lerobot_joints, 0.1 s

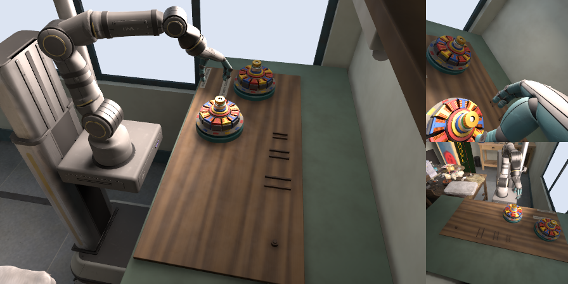R joints 1 -21 16 110 10 54 -6, 391 139 223, 0 0 -100, 94 33 0, 55, tips 13 6 105, 20 73 105, 6 73 105. Torso joints 447. Base. Camera 546 -699 765, -13 71 -69, 98 18 0
{"j1.pos": 0.9, "j2.pos": -21.1, "j3.pos": 16.4, "j4.pos": 109.7, "j5.pos": 9.5, "j6.pos": 53.7, "j7.pos": -6.1, "grip.pos": 68, "thumb_x.pos": 12.7, "thumb_y.pos": 5.7, "thumb_z.pos": 104.8, "index_x.pos": 19.7, "index_y.pos": 73.1, "index_z.pos": 105.5, "middle_x.pos": 5.6, "middle_y.pos": 73.3, "middle_z.pos": 105.1, "t1.pos": 446.6, "forward.pos": 0.0, "left.pos": 0.0, "turn_left.pos": 0.0}

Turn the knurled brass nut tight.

{"j1.pos": -0.2, "j2.pos": -21.8, "j3.pos": 14.2, "j4.pos": 106.4, "j5.pos": 11.1, "j6.pos": 58.4, "j7.pos": -9.9, "grip.pos": 69, "thumb_x.pos": 12.8, "thumb_y.pos": 5.0, "thumb_z.pos": 104.8, "index_x.pos": 19.7, "index_y.pos": 73.5, "index_z.pos": 105.5, "middle_x.pos": 5.6, "middle_y.pos": 73.8, "middle_z.pos": 105.1, "t1.pos": 446.6, "forward.pos": 0.0, "left.pos": -0.1, "turn_left.pos": 0.0}
